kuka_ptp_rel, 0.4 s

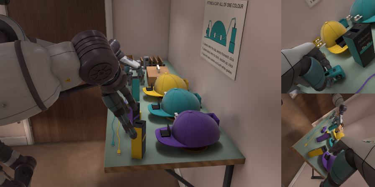R joints 113 80 -71 97 121 -70 -85, 695 -473 246, 43 1 -90, -1 100 0, 119, tips 21 -14 152, 30 130 154, 6 130 155. L joints 72 61 -41 111 49 -64 34, 761 336 62, 10 -2 -99, -99 14 -10, 22, tips 21 -35 153, 30 -77 155, 6 -79 154. Torso joints 403. Base. Camera 669 -1065 573, 9 92 -39, 100 -9 0

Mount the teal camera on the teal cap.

R: PTP_REL {A1 -0.01, A2 -0.06, A3 -0.02, A4 -0.03, A5 -0.04, A6 0.00, A7 0.04}
L: PTP_REL {A1 7.12, A2 -0.57, A3 0.97, A4 1.91, A5 3.12, A6 -7.59, A7 1.41}
L: GRIP(7.5)
